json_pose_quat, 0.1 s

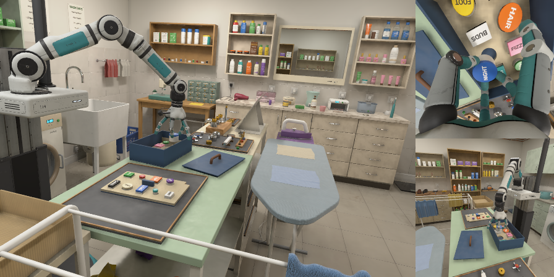R 509 438 121, -6 -1 -100, -11 99 -1, 44, tips 0 -29 146, 89 -29 145, 18 25 146, -18 25 146, -89 -29 145. Base. Camera 1086 -906 519, -27 92 -27, 95 30 7
{"arm": {"position": [0.509, 0.438, 0.121], "rotation": [0.029, 0.053, -0.998, 0.004], "gripper": 0.044, "thumb": [0.000, -0.029, 0.146], "index": [0.089, -0.029, 0.145], "middle": [0.018, 0.025, 0.146], "ring": [-0.018, 0.025, 0.146], "little": [-0.089, -0.029, 0.145]}, "base": [0.000, 0.000, 0.000]}

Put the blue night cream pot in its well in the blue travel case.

{"arm": {"position": [0.499, 0.453, 0.082], "rotation": [0.030, 0.053, -0.998, 0.002], "gripper": 0.030, "thumb": [0.000, -0.015, 0.139], "middle": [0.010, 0.014, 0.141], "ring": [-0.010, 0.014, 0.141]}}
